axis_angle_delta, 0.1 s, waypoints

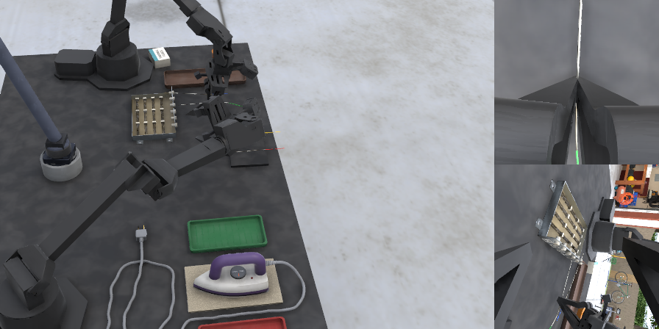R 346 45 124, -74 55 -39, -34 19 92, 66. L 364 280 33, -17 -3 -99, -15 99 -1, 0. Camera 511 -1285 1122, -2 76 -64, 100 4 2

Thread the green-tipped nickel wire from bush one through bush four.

right position: 0.1 0.0 0.1; rotation: -0.48 0.04 -0.88 0.2
left position: -0.1 0.1 0.0; rotation: -0.34 0.82 0.45 0.3
